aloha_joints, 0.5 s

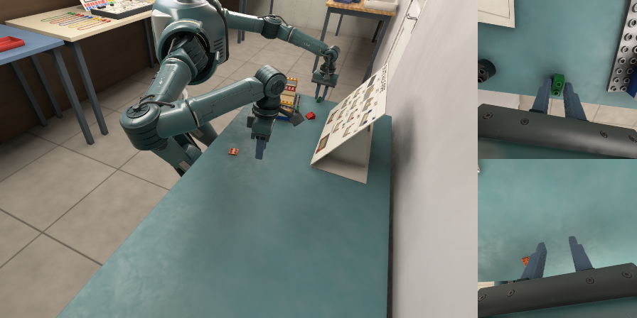R joints 121 106 -111 130 -90 102 42, 269 -423 151, 0 0 -100, -28 -96 0, 38. L joints 82 14 -97 45 -89 78 -89, 615 154 23, 0 0 -100, -87 49 0, 22. Torso joints 321. Base. Camera 171 -1013 632, 5 75 -66, 100 -1 5
[1.432, 0.252, -1.690, 0.785, -1.559, 1.366, -1.548, 0.20, 2.113, 1.853, -1.936, 2.276, -1.579, 1.783, 0.731, 0.35, 0.321, 0.000, 0.000, 0.000]

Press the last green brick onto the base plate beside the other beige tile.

[1.423, 0.248, -1.692, 0.774, -1.562, 1.356, -1.553, 0.07, 2.113, 1.852, -1.936, 2.275, -1.579, 1.783, 0.731, 0.35, 0.321, 0.000, 0.000, 0.000]
